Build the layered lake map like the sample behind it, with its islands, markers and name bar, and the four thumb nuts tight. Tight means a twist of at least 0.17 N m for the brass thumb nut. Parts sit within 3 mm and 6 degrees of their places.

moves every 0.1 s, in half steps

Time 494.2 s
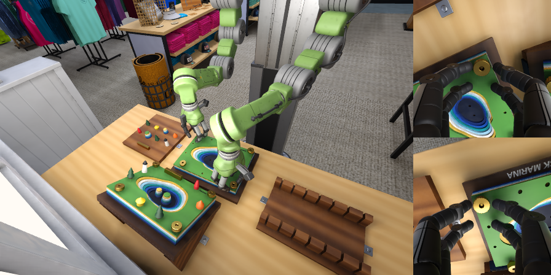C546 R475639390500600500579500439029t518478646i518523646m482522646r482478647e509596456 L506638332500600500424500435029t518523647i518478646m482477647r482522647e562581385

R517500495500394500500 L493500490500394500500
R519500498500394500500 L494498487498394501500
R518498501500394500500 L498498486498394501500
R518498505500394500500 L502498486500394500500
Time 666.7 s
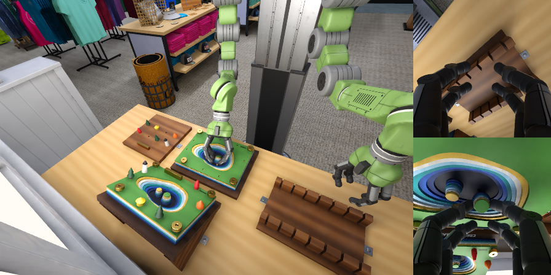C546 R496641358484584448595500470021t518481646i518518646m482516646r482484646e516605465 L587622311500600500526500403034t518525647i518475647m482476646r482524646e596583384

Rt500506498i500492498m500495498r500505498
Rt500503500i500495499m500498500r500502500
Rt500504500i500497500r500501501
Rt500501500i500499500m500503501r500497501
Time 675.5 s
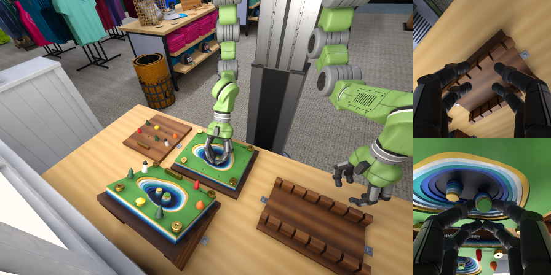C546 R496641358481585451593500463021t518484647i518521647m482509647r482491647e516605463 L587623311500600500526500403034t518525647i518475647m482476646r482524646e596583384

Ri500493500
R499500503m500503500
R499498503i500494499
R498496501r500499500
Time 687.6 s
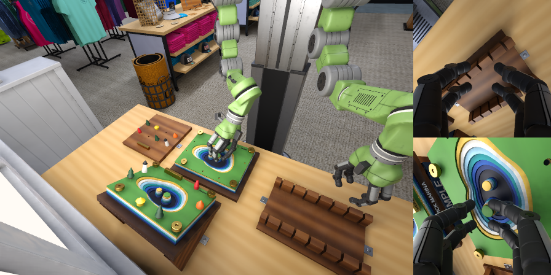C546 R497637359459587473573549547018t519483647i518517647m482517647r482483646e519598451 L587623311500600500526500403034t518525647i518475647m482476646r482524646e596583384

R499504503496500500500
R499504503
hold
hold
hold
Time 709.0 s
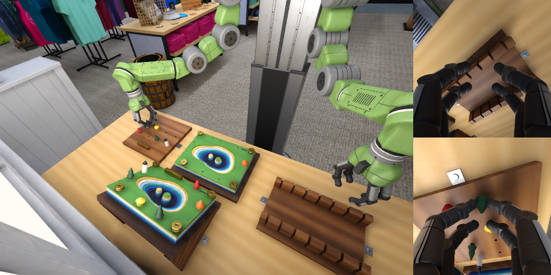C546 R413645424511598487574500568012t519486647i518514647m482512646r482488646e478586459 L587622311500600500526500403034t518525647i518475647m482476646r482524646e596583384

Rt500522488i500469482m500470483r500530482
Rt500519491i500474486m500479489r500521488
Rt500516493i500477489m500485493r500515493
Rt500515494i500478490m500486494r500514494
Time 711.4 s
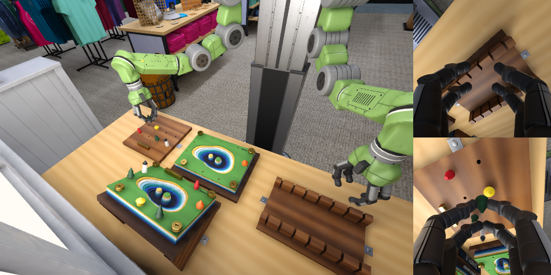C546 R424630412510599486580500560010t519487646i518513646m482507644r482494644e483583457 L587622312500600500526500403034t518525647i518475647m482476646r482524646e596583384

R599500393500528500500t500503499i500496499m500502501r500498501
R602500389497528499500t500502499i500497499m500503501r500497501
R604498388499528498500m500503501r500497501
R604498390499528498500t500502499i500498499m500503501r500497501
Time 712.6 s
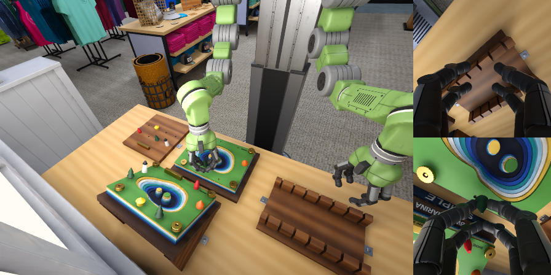C546 R489631341501599484600500502010t519487646i518513646m482507644r482494644e505587426 L587623311500600500526500403034t518525647i518475647m482476646r482524646e596583385

R568498426498520501500i500491497
R544500452497512499500t500506498m500498500r500502500
R521502478497506499500t500504498i500494497m500501500r500499500
R504502494t500503499i500495499m500502501r500498501
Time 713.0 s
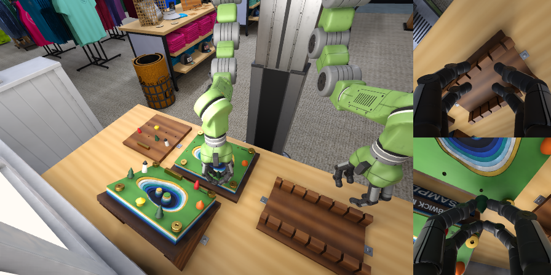C546 R497631331499599483600500494011t519487646i518513647m482508644r482493644e509582417 L587623311500600500526500403034t518525647i518475647m482476646r482524646e596583385

Ri500496499m500503501r500497501
R499498503t500502499i500497499
Ri500497499m500503501r500497501
hold
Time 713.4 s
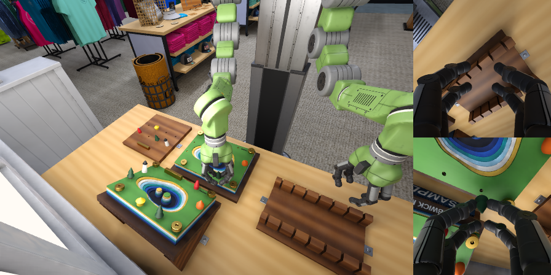C546 R497631331499599483600500494012t519486646i518514647m482510646r482490646e509583418 L587622311500600500526500403034t518525647i518475647m482476646r482524646e596583385

Ri500498499
Rt500503499i500495498m500499499r500501499
R497498503t500505498i500493497m500496498r500504498
R496498506t500506498i500491497m500495498r500505498
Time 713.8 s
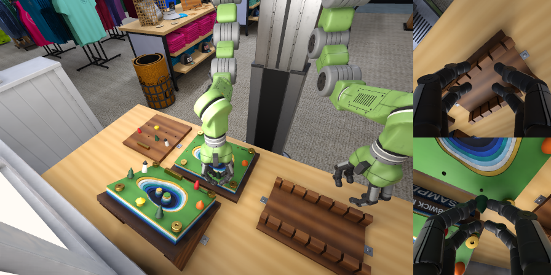C546 R497631331499599483600500494011t519486646i518513647m482509645r482492645e509583418 L587623311500600500526500403034t518525647i518475647m482476646r482524646e596583385

Rt500508497i500489496m500493498r500507498
Rt500508497i500488495m500494498r500506498
Ri500489496m500496499r500504499
Rt500505498i500492497m500499499r500501499
Rt500503499i500495498m500502500r500498500
R500500504i500496499m500503501r500497501
R501502506t500503499
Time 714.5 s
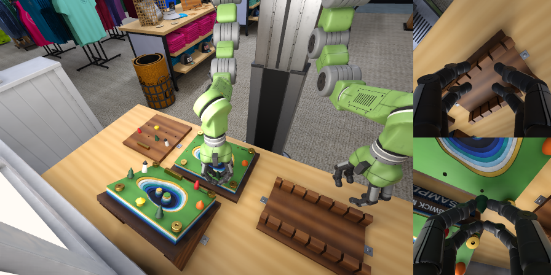C546 R497631332499599483600500494011t519487646i518513647m482508644r482492644e509583418 L587623311500600500526500403034t518525647i518475647m482476646r482524646e596583385

R501504506t500505499i500494498m500499500r500501500
R501504506i500493497
R501504506t500504499i500493498
R501502506t500503498i500495498m500501500r500499500
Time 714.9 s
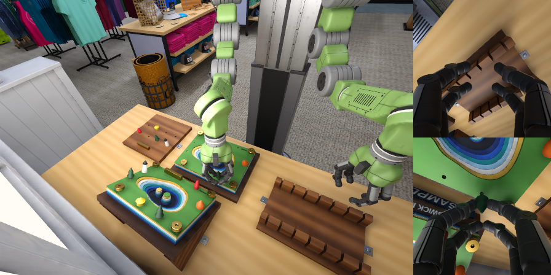C546 R497633332499599483600500494011t519487647i518514647m482508645r482493645e509584419 L587623311500600500526500403034t518525647i518475647m482476646r482524646e596583385

Rt500502499i500496499m500502501r500498501
Ri500497499m500503501r500497501
hold
Rt500502499
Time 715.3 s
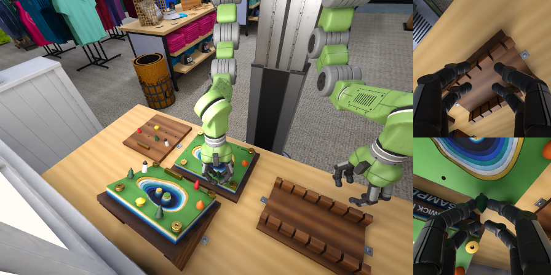C546 R497633333499599483600500494012t519486647i518514647m482510645r482490645e509584419 L587623311500600500526500403034t518525647i518475647m482476646r482524646e596583385

Ri500498499m500502500r500498500
hold
R499500503t500504499i500495499m500498500r500502500
R499504503t500506498i500490497m500493498r500507498
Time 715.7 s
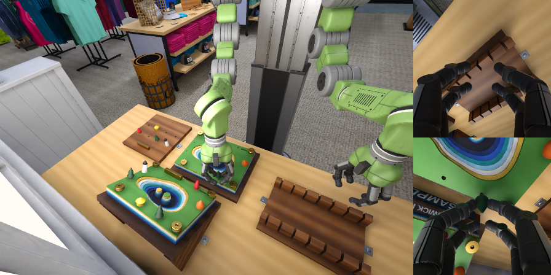C546 R497633333499599483600500494012t519487646i518514647m482512645r482489645e509584419 L587623311500600500526500403034t518525647i518475647m482476646r482524646e596583385

R499506503t500510496i500485494m500488495r500511495
R500506504t500508497i500488495m500493497r500507497
R500506504t500506497i500491496m500498499r500502499
Rt500504499i500494498m500501501r500499501
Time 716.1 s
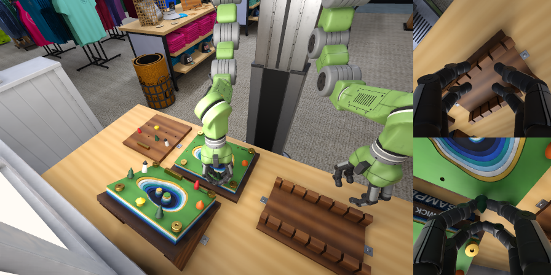C546 R497635333499599483600500494008t519488646i518512646m482506644r482495644e509584419 L587623311500600500526500403034t518525647i518475647m482476646r482524646e596583385

Rt500503499i500496498m500502501r500498501
Rt500503499i500496499m500503501r500498501
Rt500503499i500497499r500498501
Rt500502499m500503501r500497501
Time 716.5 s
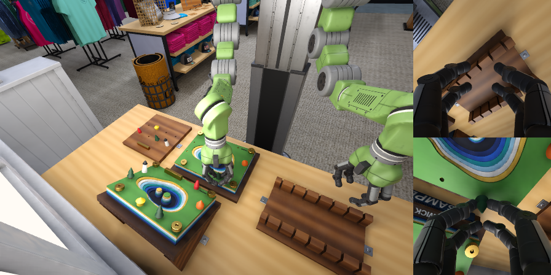C546 R497635333499599483600500494011t519487647i518514647m482509645r482492645e509585419 L587623311500600500526500403034t518525647i518475647m482476646r482524646e596583385

Ri500497499
hold
R499500503t500502500
R499504503t500503499i500496499
R499506503i500495499m500499500r500501500
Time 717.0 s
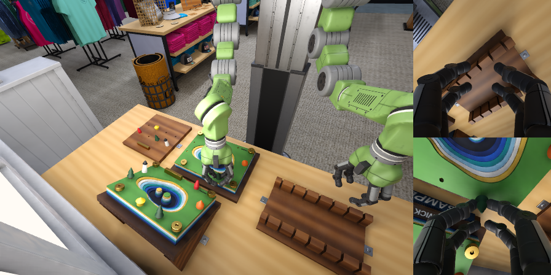C546 R497636333499599483600500494010t519487647i518513647m482511646r482490646e509585419 L587623311500600500526500403034t518525647i518475647m482476646r482524646e596583385

R499506503i500496499
R501504502t500502499m500500501r500500501
Ri500497498m500501500r500499500
hold
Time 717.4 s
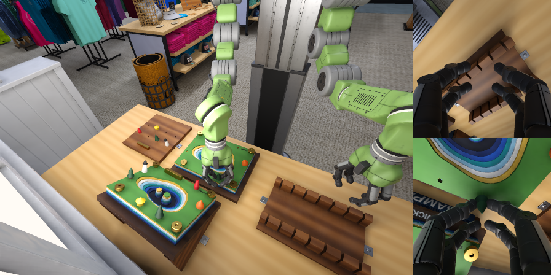C546 R497636332499599483600500494011t519486647i518514647m482511646r482490646e509585419 L587622311500600500526500403034t518525647i518475647m482476646r482524646e596583385

Rt500502500i500497499m500501500r500499500
hold
Rt500504499i500494498m500497499r500503499
Rt500502499i500497499m500498499r500502499
Rt500500499i500500499m500500499r500500499
Rt500499500i500501500m500503501r500497501
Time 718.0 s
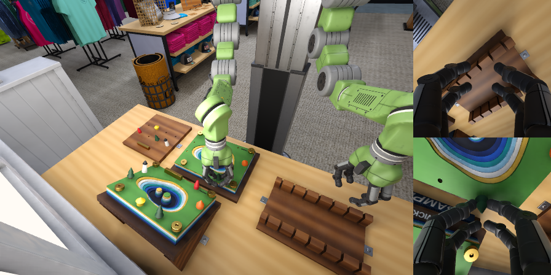C546 R497636332499599483600500494012t519486647i518514647m482509645r482491645e509585419 L587623311500600500526500403034t518525647i518475647m482476646r482524646e596583385

Rt500498500i500502500m500504501r500496501
Rt500497500i500503500m500504501r500496501
Rt500497500i500503500m500504500r500496500
Rt500495500i500505500m500507500r500492500
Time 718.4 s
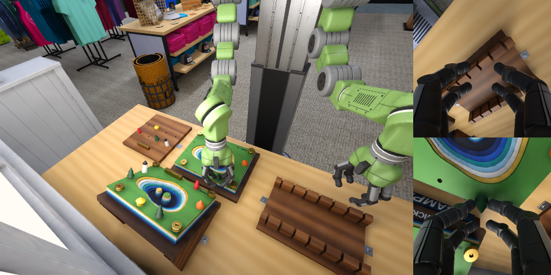C546 R497636332499599483600500494018t519483647i518517647m482514646r482487646e509585419 L587623311500600500526500403034t518525647i518475647m482476646r482524646e596583385

hold
Rm500505501r500494501
hold
Ri500501500
Rm500501500
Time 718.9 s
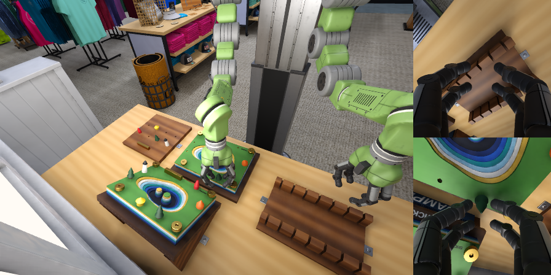C546 R497636332499599483600500494026t519479647i518521647m482520647r482479647e509585419 L587623311500600500526500403034t518525647i518475647m482476646r482524646e596583385

R500496504
R500492504
R499482503
R499468503
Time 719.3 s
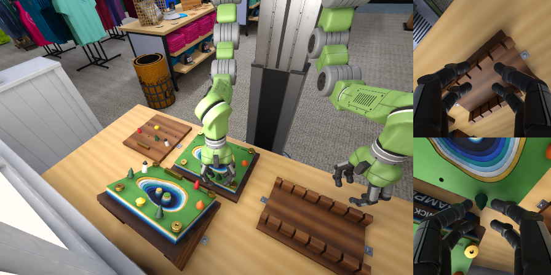C546 R497634333499598483600500494026t519479647i518521647m482521647r482479647e509585419 L587623311500600500526500403034t518525647i518475647m482476646r482524646e596583385

R491462509t500499500m500501500r500499500
R480464520
R454474540500496500500
R425486564500494500500
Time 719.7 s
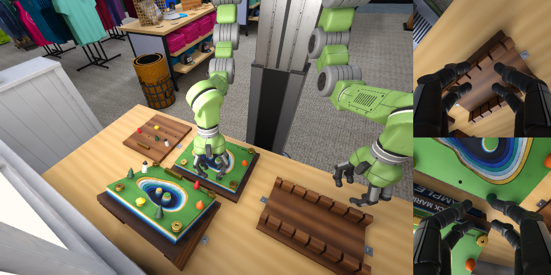C546 R490628338499598482600500496027t519478647i518521647m482522647r482479647e507584422 L587623311500600500526500403034t518525647i518475647m482476646r482524646e596583385

R400496586500492500500
R387500596500490500500
R383500600500490500500
R383500600501490502500
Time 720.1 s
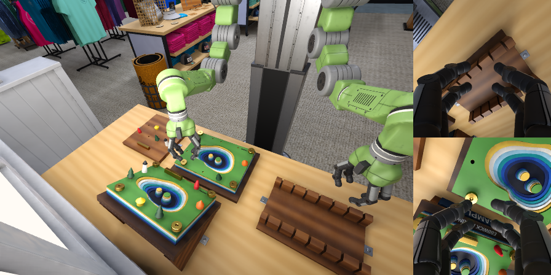C546 R466627358501598481600500503027t519478647i518521647m482522647r482478647e499589434 L587622311500600500526500403034t518525647i518475647m482476646r482524646e596583385

R383500600503490501500
R382500599503490501500
R381500601503490501500
R383502600501490502500
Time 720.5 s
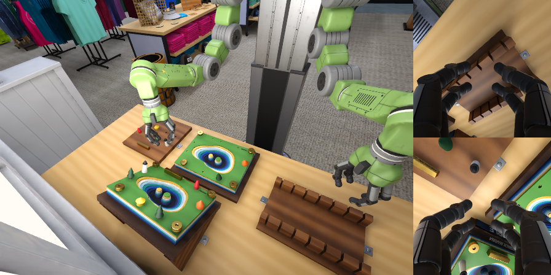C546 R441627379502598482599500510027t519478647i518521647m482522647r482478647e491589444 L587622311500600500526500403034t518525647i518475647m482476646r482524646e596583384

R381502601500490500500
R383500600500490500500
R384500598501490502500
R389502595502490504500
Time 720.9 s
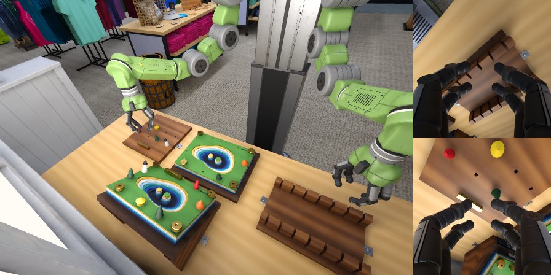C546 R416628400504598482598500518027t519478647i518521647m482522647r482478647e480586450 L587622311500600500526500403034t518525647i518475647m482476646r482524646e596583384

R407510581501492502500
R432528559
R461542535501498502500
R485546515
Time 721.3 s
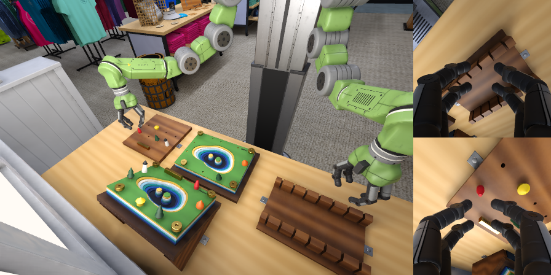C546 R403635411504598482598499521027t519478647i518521647m482522647r482478647e471583453 L587622312500600500526500403034t518525647i518475647m482476646r482524646e596583384

R497538503
R503524501
R504510500
Re499488498
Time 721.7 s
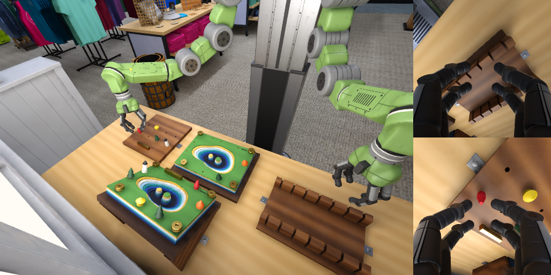C546 R403639411504598482598500521027t519478647i518521647m482522647r482478647e471585454 L587622311500600500526500403034t518525647i518475647m482476646r482524646e596583384

hold
hold
hold
R500498500
hold
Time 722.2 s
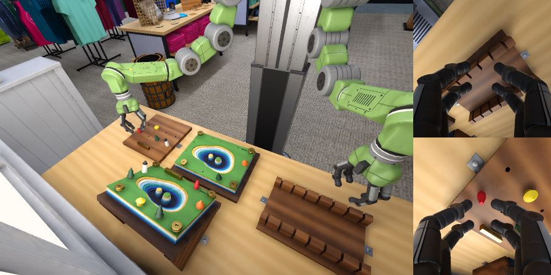C546 R403639410504598482598500521027t519478647i518521647m482522647r482478647e471585453 L587622311500600500526500403034t518525647i518475647m482476646r482524646e596583384

R503502501
R503508501
R503514501
R502520499
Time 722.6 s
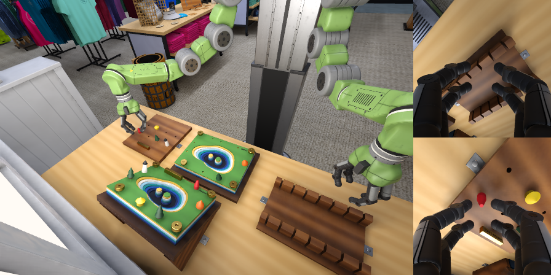C546 R403642410504598482598500521027t519478647i518521647m482522647r482478647e471585453 L587622311500600500526500403034t518525647i518475647m482476646r482524646e596583384

R502524499
R500522500t500503500i500497500m500497500r500503500
R502514499t500506500i500495500m500495500r500505500
R501506502i500495500r500505500
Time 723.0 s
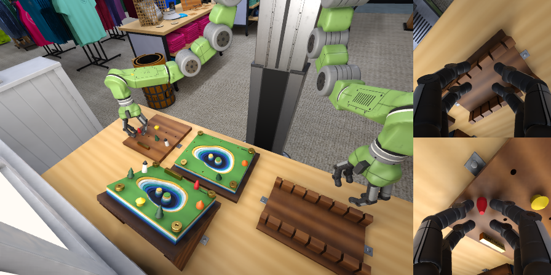C546 R403646410504598482598500521020t519482647i518518647m482519647r482481647e471586453 L587622311500600500526500403034t518525647i518475647m482476646r482524646e596583384

Rt500505500i500495500m500495500r500505500
Rt500504498i500494498m500494498r500506498
Rt500515494i500479491m500479491r500521491
Rt500516493i500477490m500478490r500522490
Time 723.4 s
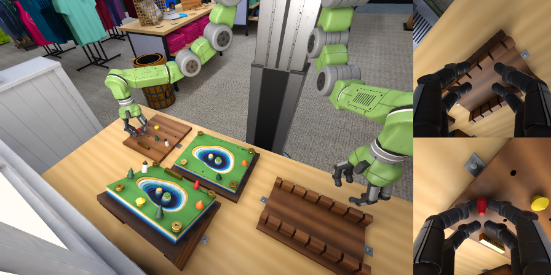C546 R403646410504598482598500521010t519487646i518513646m482506643r482494643e471586453 L587622311500600500526500403034t518525647i518475647m482476646r482524646e596583384

R502498499t500510497i500486495m500491497r500510497
Rt500508497i500488495m500496499r500504499
Rt500507497i500489496m500498499r500503499
R501496502t500506498i500492497m500499500r500500499
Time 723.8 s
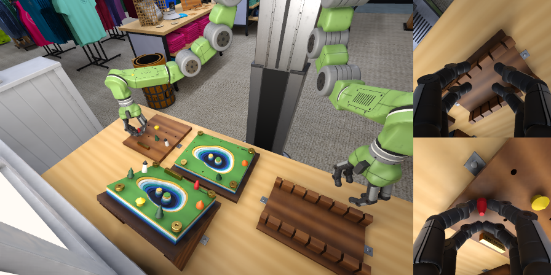C546 R403646410504598482598500521011t519487646i518513646m482507643r482494643e471586453 L587622311500600500526500403034t518525647i518475647m482476646r482524646e596583384

R501492502t500504499i500494498m500502501r500498501
R501490502t500503499i500495498m500503501r500497501
R503490501t500503499i500496499m500503501r500497501
Ri500497499m500503501
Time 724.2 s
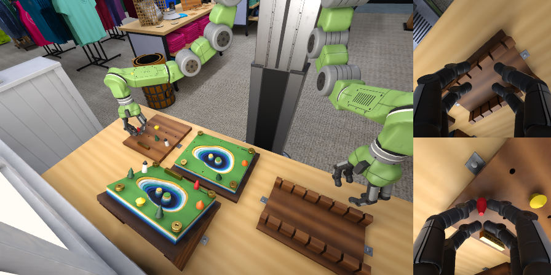C546 R403645410504598482598500521012t519486647i518514646m482509644r482491644e471586453 L587622311500600500526500403034t518525647i518475647m482476646r482524646e596583384

hold
R501498502
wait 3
Rt500504498i500494498m500499500r500501500
R504498500
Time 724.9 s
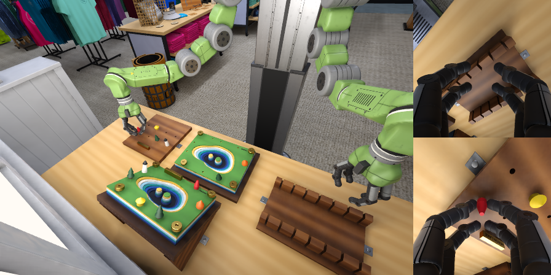C546 R403645410504598482598500521012t519486646i518514646m482511645r482490645e471586453 L587622311500600500526500403034t518525647i518475647m482476646r482524646e596583384

Rm500498500
Rt500505498i500492497m500497499r500502499
Rt500506498i500491497m500496499r500504499
hold
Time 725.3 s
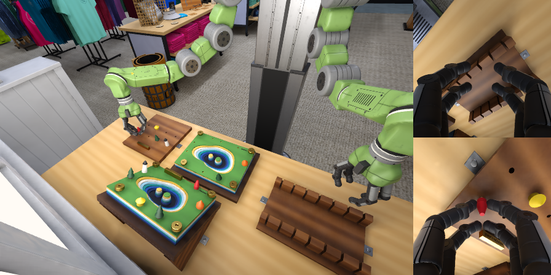C546 R404645410504598482598500521011t519486646i518514646m482508644r482492644e472586453 L587622311500600500526500403034t518525647i518475647m482476646r482524646e596583384

Rm500498499
R503496501t500505499i500493498m500501500r500499500
R503492501t500504499i500495499m500502501r500498501
R503484501t500503499i500496499m500503501r500497501
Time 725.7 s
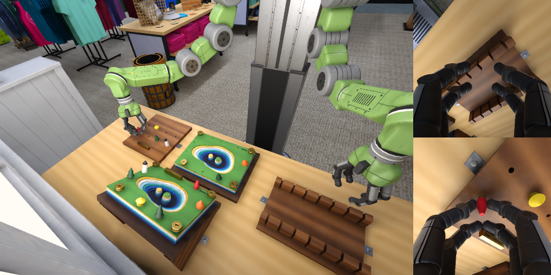C546 R404644410504598482598500521012t519486647i518514647m482508644r482492644e472586453 L587622311500600500526500403034t518525647i518475647m482476646r482524646e596583384

R503474501502500499500t500502499i500496499m500504501r500496501
R503464501i500497499
R503456501m500503501r500497501
R518460496t500502500i500498499
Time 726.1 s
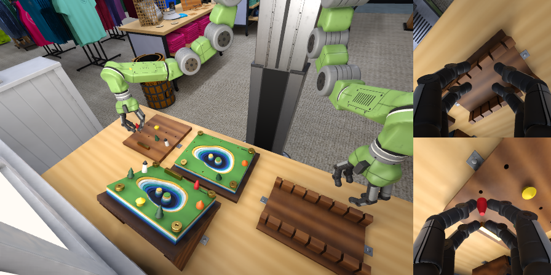C546 R404637410504599483598500521012t519486647i518514647m482512645r482489645e471584453 L587622311500600500526500403034t518525647i518475647m482476646r482524646e596583384

R540466487500502500500t500502499i500496498m500500501r500500501
R572476475500506500500t500503499m500499500r500501500
R606488462500510500500i500497499m500499500
R632496452500514500500t500502500m500501500r500499500
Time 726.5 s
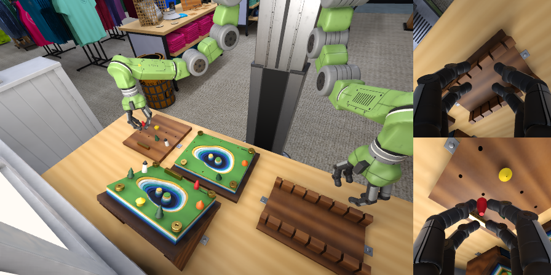C546 R418632404502598483599501517012t519486647i518514646m482512646r482489646e482587453 L587622311500600500526500403034t518525647i518475647m482476646r482524646e596583384

R642500450499514498500i500498500
R646500448499514498500
R643500447501514497500
R643502447501514497500t500501499i500498499m500501500r500499500
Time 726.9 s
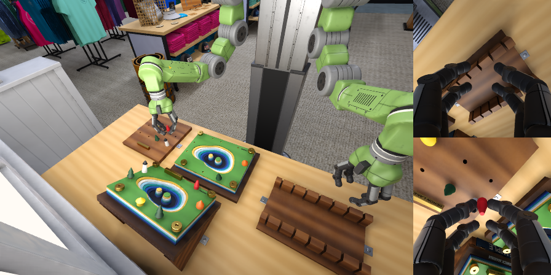C546 R448632393500599483600501506013t519486647i518515647m482513646r482487646e500594456 L587622311500600500526500403034t518525647i518475647m482476646r482524646e596583384

R643502447499514498500
R646500448499512498500
R646500448498512496500
R646500448498514496500t500504499i500494498m500497499r500503499
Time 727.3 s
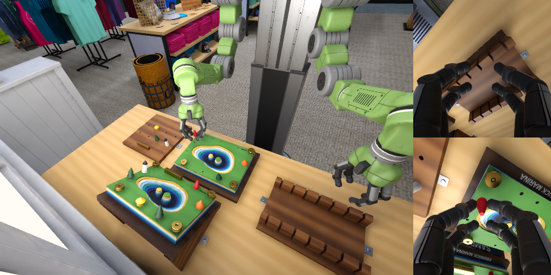C546 R479632382499599483600501497013t519486647i518515647m482514646r482487646e510597458 L587622311500600500526500403034t518525647i518475647m482476646r482524646e596583384

R643500447499514498500t500506498i500492497m500494498r500506498
R639500449499514498500i500491497m500493498r500507498
R628500454499512498500i500493498m500496499r500504499
R604500463499510498500t500504498i500494498m500501500r500499500
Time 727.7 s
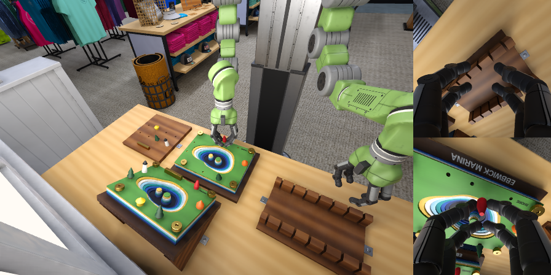C546 R508632371497599483599501487011t519486647i518514646m482508644r482493644e516598453 L587623311500600500526500403034t518525647i518475647m482476646r482524646e596583384

R570502475t500503499i500496499r500497501
R536504488498504496500t500502499m500503501r500497501
R514504496i500497499m500503501r500497501
R503504501499500498500
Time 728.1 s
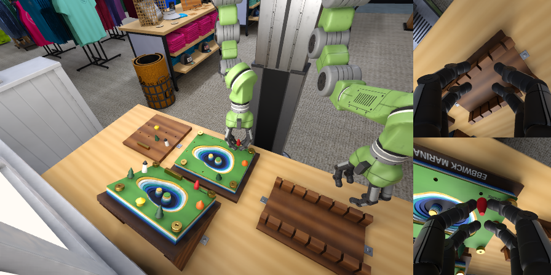C546 R518633367497599483599500483012t519486647i518514647m482511645r482490645e518598450 L587623311500600500526500403034t518525647i518475647m482476646r482524646e596583384

Rm500502501r500498501
Ri500497499
Ri500496499m500499500r500501500
Rm500499500r500501500
R499498503i500497499
